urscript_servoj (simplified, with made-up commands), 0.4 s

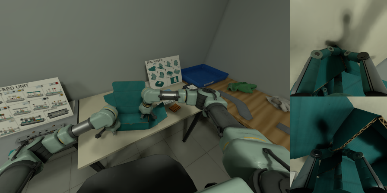R joints 75 32 -90 96 94 -89 10, 551 -130 839, 20 8 -98, 11 99 10, 5, tips 0 -10 145, 2 10 145, -10 4 147. L joints 59 24 -74 111 86 -125 7, 501 83 842, 36 4 -93, 35 92 18, 7, tips 0 14 144, 13 4 141, -4 -5 144. Torso joints 367. Base. Camera 108 -21 1411, 74 -19 -65, -25 -97 0
right: servoj([1.3142, 0.5612, -1.5689, 1.6781, 1.6360, -1.5512, 0.1698])
right: rq_move(247)
right: set_thumb([0.000, -0.010, 0.145])
right: set_index([0.002, 0.010, 0.145])
right: set_middle([-0.010, 0.004, 0.147])
left: servoj([1.0266, 0.4185, -1.2859, 1.9401, 1.5037, -2.1747, 0.1255])
left: rq_move(243)
left: set_thumb([0.000, 0.014, 0.144])
left: set_index([0.013, 0.004, 0.141])
left: set_middle([-0.004, -0.005, 0.144])
set_torso([0.367])
set_base([0.000, 0.000, 0.0000])

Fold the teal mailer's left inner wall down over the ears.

right: servoj([1.3101, 0.5597, -1.5676, 1.6763, 1.6385, -1.5464, 0.1637])
right: rq_move(205)
right: set_thumb([0.000, -0.024, 0.146])
right: set_index([0.019, 0.012, 0.146])
right: set_middle([-0.017, 0.009, 0.147])
left: servoj([1.0271, 0.4159, -1.2895, 1.9412, 1.5000, -2.1795, 0.1303])
left: rq_move(223)
left: set_thumb([0.002, -0.016, 0.122])
left: set_index([-0.008, 0.015, 0.124])
left: set_middle([-0.003, 0.012, 0.137])
